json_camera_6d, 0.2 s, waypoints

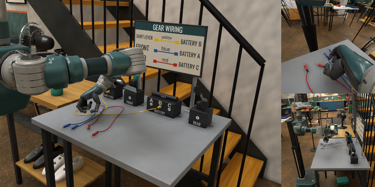R -239 95 1163, 3 98 -18, -99 0 -13, 6, tips 18 31 106, 18 62 108, 6 43 74, -10 40 66, -22 39 59. Base. Camera 545, 4 -94 -33
{"arm": {"position": [-0.239, 0.095, 1.163], "rotation": [0.127, -0.181, -0.975, -0.991, 0.005, -0.130], "gripper": 0.006, "thumb": [0.018, 0.031, 0.106], "index": [0.018, 0.062, 0.108], "middle": [0.006, 0.043, 0.074], "ring": [-0.010, 0.040, 0.066], "little": [-0.022, 0.039, 0.059]}, "base": [0.000, 0.000, 0.000]}

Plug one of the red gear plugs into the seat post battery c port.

{"arm": {"position": [-0.237, 0.129, 1.155], "rotation": [0.120, -0.181, -0.976, -0.992, 0.000, -0.122], "gripper": 0.006, "thumb": [0.017, 0.032, 0.106], "index": [0.017, 0.063, 0.108], "middle": [0.006, 0.043, 0.074], "ring": [-0.010, 0.040, 0.066], "little": [-0.021, 0.039, 0.059]}, "base": [0.000, 0.000, 0.000]}
